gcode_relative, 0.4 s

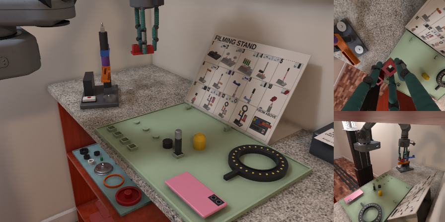R 545 97 1133, 1 0 -100, 97 -25 1, 40. Camera -2 -810 1386, 52 74 -43, 82 -57 -1

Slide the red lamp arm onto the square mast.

G91 G1 X-26.3 Y94.7 Z51.5 A-0.1 B-0.6 C-5.7 S31.8
